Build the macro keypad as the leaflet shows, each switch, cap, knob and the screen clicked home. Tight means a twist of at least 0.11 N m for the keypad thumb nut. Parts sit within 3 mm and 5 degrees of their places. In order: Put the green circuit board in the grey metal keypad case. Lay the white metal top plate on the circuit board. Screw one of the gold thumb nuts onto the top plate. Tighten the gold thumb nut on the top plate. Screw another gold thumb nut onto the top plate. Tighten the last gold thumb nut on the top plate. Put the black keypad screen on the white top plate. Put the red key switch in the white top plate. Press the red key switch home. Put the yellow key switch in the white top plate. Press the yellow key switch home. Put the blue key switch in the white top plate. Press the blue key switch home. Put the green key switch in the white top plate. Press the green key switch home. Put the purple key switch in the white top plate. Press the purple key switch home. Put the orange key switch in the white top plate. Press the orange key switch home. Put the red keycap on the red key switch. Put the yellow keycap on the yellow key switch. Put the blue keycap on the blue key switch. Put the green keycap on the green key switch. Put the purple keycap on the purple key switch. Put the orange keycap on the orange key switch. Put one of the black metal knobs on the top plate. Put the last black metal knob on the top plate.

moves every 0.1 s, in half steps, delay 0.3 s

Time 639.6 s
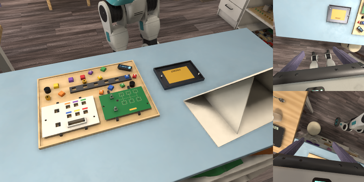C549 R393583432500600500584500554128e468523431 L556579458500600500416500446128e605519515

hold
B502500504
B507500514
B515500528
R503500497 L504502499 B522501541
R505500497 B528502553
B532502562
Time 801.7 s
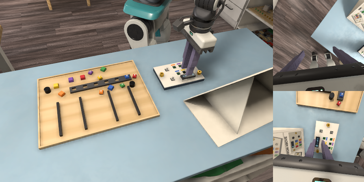C549 R546620383500600500472500596026e575499428 L628579477500600500458500409128e638519551

R390506504500534502500e442502435
R392510504500532502500e438508436
R395512505500532500500
R413516505500526500500
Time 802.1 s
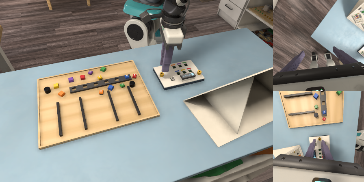C549 R524618384501600500497500600026e566496417 L628579477500600500458500409128e638519551

R445524502500518502500
R471522500
R490510500498502502500
hold
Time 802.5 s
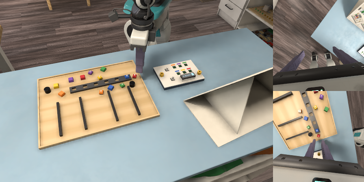C549 R503622385501600500518500598026e552499404 L628579477500600500458500409128e638520551

R502500500500500500500
hold
hold
R500506500500494500500
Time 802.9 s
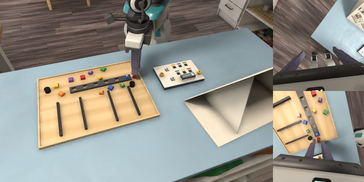C549 R501624385500600500520500598026e550501401 L628579477500600500458500409128e638519551

R502514500500490500500
R500522500500488500500
R500524502500488500500
R500524502500492500500
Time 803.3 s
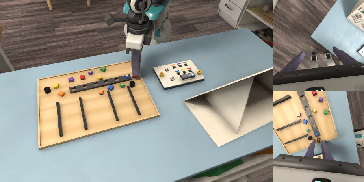C549 R501625385500600500518500598026e550502401 L628579477500600500458500409128e638519551

R500522500
R500516500
R500508500
hold
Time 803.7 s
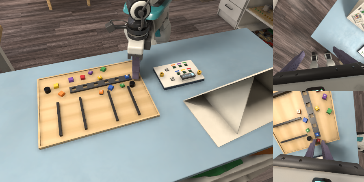C549 R501630385500600500511500599026e548505398 L628579477500600500458500409128e638519551

hold
R500500500500500500497
R500500500500500500496
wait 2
R500500500500500500497
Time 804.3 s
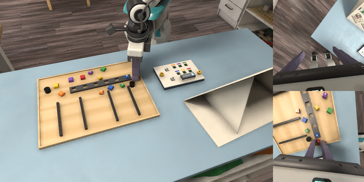C549 R501632385500600500511500599026e547506397 L628579477500600500458500409128e638519551

hold
R502500500500500500497
hold
R500500500500500500497
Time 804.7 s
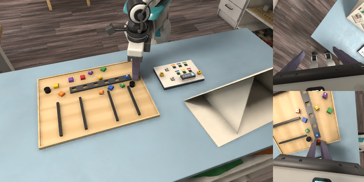C549 R501632385500600500511500599019e547506397 L628579477500600500458500409128e638519551

hold
hold
hold
R502476500500500500492
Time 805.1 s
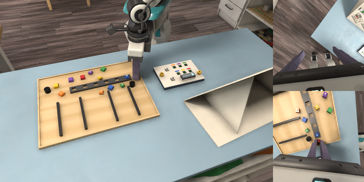C549 R501632385500600500511500599015e547506398 L628579477500600500458500409128e638519551

R508454500500498500492
R532446505500492500493
R559448509500486500500
R581462515500482502500
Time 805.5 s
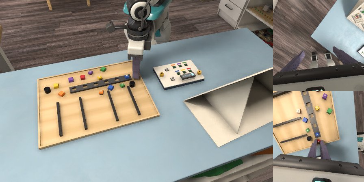C549 R501628385500600500510500599015e548505398 L628579477500600500458500409128e638520551

R596478517500480500500
R602486516500478500500e553478570
R602490516502478498500
R604492517502478498500
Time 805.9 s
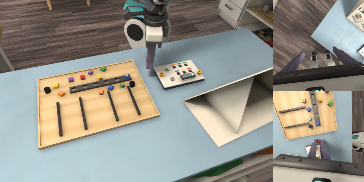C549 R516618388499600499499501600015e559497410 L628579477500600500458500409128e638519551

R604496516502476500500
R600500516500476500500
R592506516500478498500
R566524510500486498500
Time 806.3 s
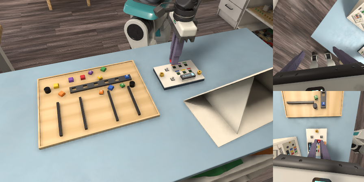C549 R538616391500600500482500598015e571493427 L628579477500600500458500409128e638519551

R536544504502494498500
R515548501502498498500e513538485
R504540499e517542494
R502522500
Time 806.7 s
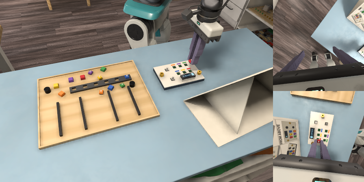C549 R555620394499600500469500595015e579496439 L628579477500600500458500409128e638519551

R500508500
hold
hold
R500504498
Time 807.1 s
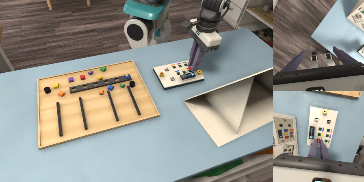C549 R557627394500600500468500595015e582503437 L628579477500600500458500409128e638519551

R499508496
R500510498
R500510500
R500508500e507512503
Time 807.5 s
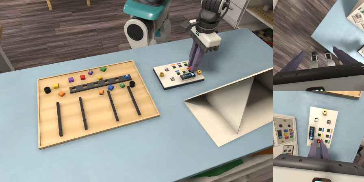C549 R557628394500600500469500595015e582504437 L628579477500600500458500409128e638519551

R500508500e510516508
R500510500
hold
hold
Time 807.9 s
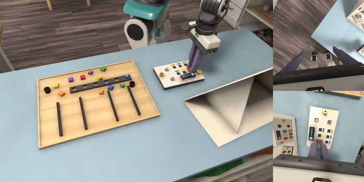C549 R556629394500600500469500595015e582506436 L628579477500600500458500409128e638519551

R500504500
R500498500
R500492500
R500488500
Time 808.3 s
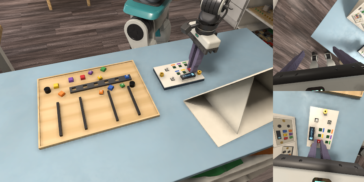C549 R556629394500600500469500595015e583507437 L628579477500600500458500409128e638519551

hold
hold
R500500500
hold
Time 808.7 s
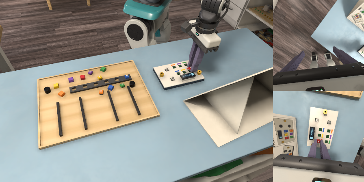C549 R556628394500600500469500595015e583506438 L628579477500600500458500409128e638519551

hold
R500502500
R502506500
R502508500
R500510500
R500510500
R500508500
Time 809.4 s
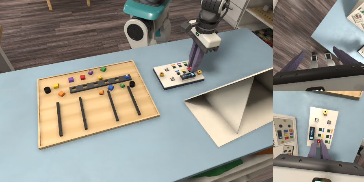C549 R557628394500600500469500595015e583506438 L628579477500600500458500409128e638519551

R500506500
hold
hold
R500502500500500500510
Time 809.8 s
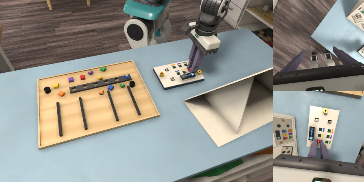C549 R557630394500600500469500595015e583507437 L628579477500600500458500409128e638519551

R500502500500500500505
hold
hold
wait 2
R500500500
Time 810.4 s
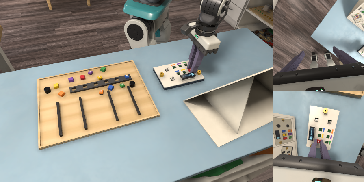C549 R557630394500600500469500595024e583507437 L628579477500600500458500409128e638519551

R500498500
hold
R500498500
R500498500500500500497
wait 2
R500500500500500500497
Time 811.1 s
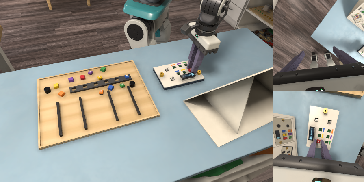C549 R557630394500600500469500595020e583507437 L628579477500600500458500409128e638519551

hold
hold
hold
hold
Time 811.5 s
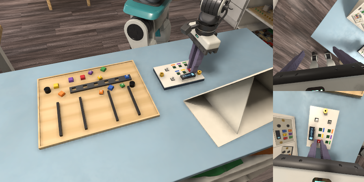C549 R557630394500600500469500595015e583507437 L628579477500600500458500409128e638519551

R500500500500500500492
R500500500500500500492
R500500500500500500493
R500502500
R500508500
R500514500
R500518500
R500522500e509524502
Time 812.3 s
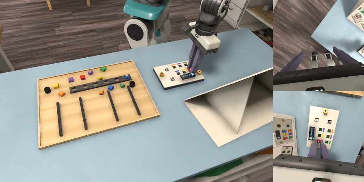C549 R557630394500600500469500595015e583507437 L628579477500600500458500409128e638519551

R500522500
R500520500
R498506500e506512507
R500494500e505506511
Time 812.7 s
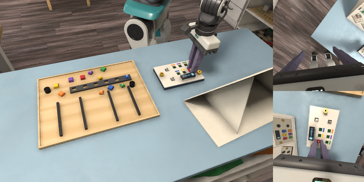C549 R557630394500600500469501595015e584508438 L628579477500600500458500409128e638519551

R500492500
hold
hold
hold
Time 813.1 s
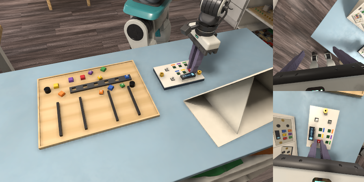C549 R557630394500600500469500595015e585510439 L628580476500600500458500409128e638520551

R500496500
hold
hold
R500494500500500500510
R500494500500500500507
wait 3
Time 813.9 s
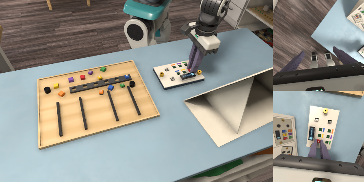C549 R557630394501600500469500595015e585510439 L628579477500600500458500409128e638519551

R498502502
R498500500
R498480500
R494458501500500500506
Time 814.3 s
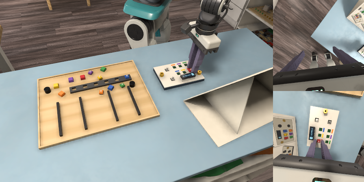C549 R557629394501600500469500595022e585509440 L628579477500600500458500409128e638519551

R479450499500508500500
R462452494500516500500
R441470493500524502500
R424488492500532502500
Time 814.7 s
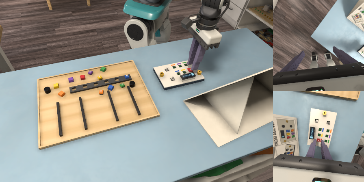C549 R556623394501600500469500595022e584506441 L628579477500600500458500409128e638519551

R418496490500536500500
R416498490500536500500
R416498490500534500500e465498436
R416498490500534500500e461500435
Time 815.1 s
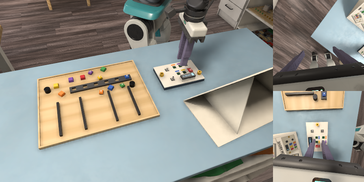C549 R542617392500600500489500599028e581502437 L628579477500600500458500409128e638519551

R416500490500536502500e462504439
R416502490500536502500e457512438
R415502488500534500500
R415502488498534500500
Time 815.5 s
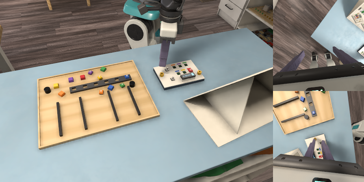C549 R523617390501600500516500599028e573502422 L628579477500600500458500409128e638520551

R415504488498534502500
R416506490500534502500
R416506490500536500500
R416506490500536500500
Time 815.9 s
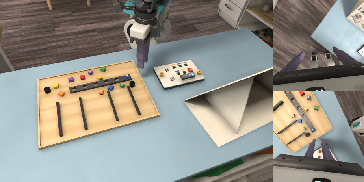C549 R504618387501600500542500591028e563505409 L628579477500600500458500409128e638519551

R416508490500534502500
R415508488500534502500
R418508490498534500500
R424508490498532500500
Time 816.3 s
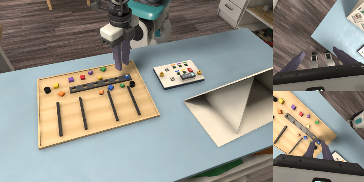C549 R486619385501600500565499576028e549509397 L628579477500600500458500409128e638519551

R447516493500522500500
R472522496500512502500
R489516498
hold
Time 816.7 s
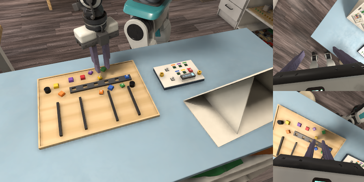C549 R469621383501600500581499558028e534515390 L628579477500600500458500409128e638519551

hold
hold
R500514500498506500500
R500530502498512500500
R500534502500510500500
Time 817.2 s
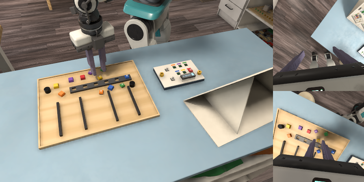C549 R466624383500600500583500556028e530517388 L628579477500600500458500409128e638519551

R500530500
R500520500
R498508500
R500502500
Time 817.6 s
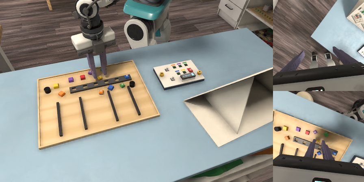C549 R466629383500600500586500551028e528518388 L628579477500600500458500409128e638519551

hold
R500500500500500500497
hold
R500500500500500500496
hold
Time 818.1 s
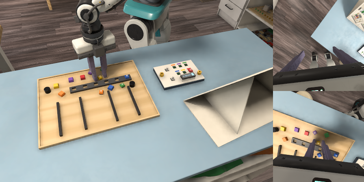C549 R466632383500600500586500550028e527519387 L628579477500600500458500409128e638519551

hold
R500500500500500500497
hold
R500500500500500500497
hold
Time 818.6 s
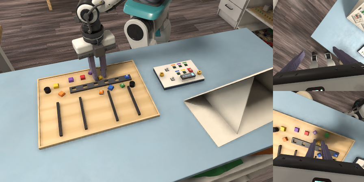C549 R466632383500600500586500550021e527520387 L628579477500600500458500409128e638519551

R500500500500500500497
hold
R500500500500500500497
hold
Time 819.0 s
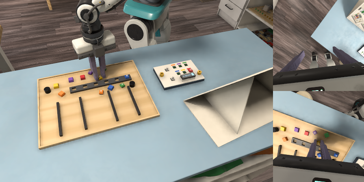C549 R466632383500600500586501550015e527520387 L628579477500600500458500409128e638519551

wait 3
R502476500500500500493
R506454501500500500493
R526448504500490500493
R544452504500478500500
R565466506500468500500
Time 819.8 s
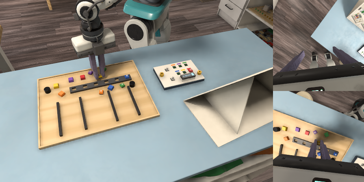C549 R467628383500600500586501550015e528519388 L628579477500600500458500409128e638519551

R578482509502462500500
R584490510502460500500
R586490509502460498500
R586490507502460498500
